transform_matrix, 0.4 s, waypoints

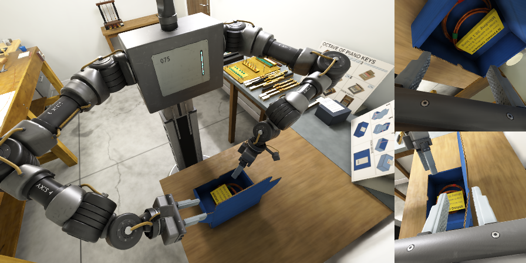R 549 -167 1085, 0 87 -50, 100 -2 -2, 36. L 435 63 958, -3 -47 -88, 51 -77 39, 85. Base. Camera 752 -210 1632, -64 24 -73, 44 89 -10
right matrix: 0.026 1.000 0.005 0.549 0.497 -0.017 0.868 -0.167 0.867 -0.020 -0.497 1.085; gripper: 0.036
left matrix: 0.861 0.509 -0.027 0.435 0.437 -0.765 -0.473 0.063 -0.261 0.395 -0.881 0.958; gripper: 0.085
base: 0.000 0.000 0.000

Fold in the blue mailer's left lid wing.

right matrix: 0.026 1.000 0.005 0.549 0.497 -0.017 0.868 -0.168 0.868 -0.020 -0.497 1.085
left matrix: 0.433 0.892 -0.127 0.454 0.478 -0.347 -0.807 0.127 -0.764 0.289 -0.577 0.972
